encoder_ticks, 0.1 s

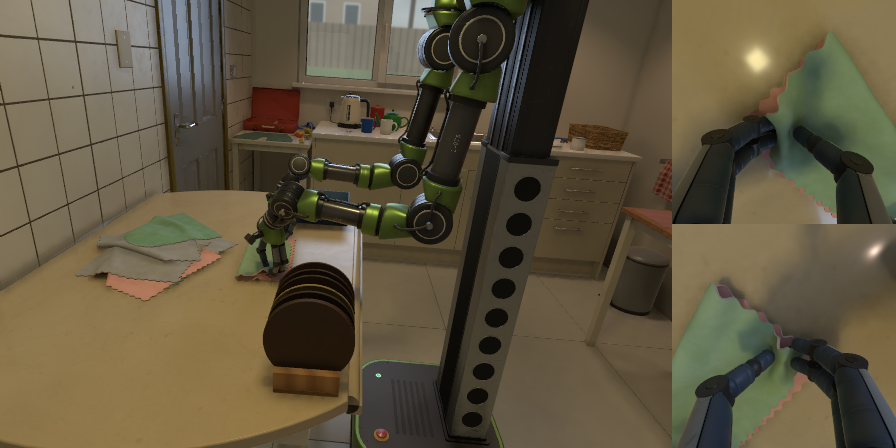R joints -5 3 92 28 -66 133, 533 -134 796, 0 0 -100, -68 -73 0, 17, tips 0 -18 145, 12 17 147, -12 14 146. L joints -10 0 95 23 -61 142, 514 102 795, 1 -1 -100, 73 -68 1, 15, tips 0 18 144, 12 -14 145, -12 -14 145. Torso joints 656. Base. Camera 305 1119 1342, 3 -93 -36, -100 -6 6
1990,2086,3094,2365,1300,3562,17,0,-18,145,12,17,147,-12,14,146,1930,2054,3126,2315,1351,3669,15,0,18,144,12,-14,145,-12,-14,145,656,0,0,2048

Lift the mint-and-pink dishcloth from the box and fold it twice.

1992,2083,3105,2364,1291,3565,47,0,-34,145,12,33,147,-12,33,146,1929,2055,3133,2308,1336,3677,19,0,20,145,12,-15,146,-12,-16,146,656,0,0,2048
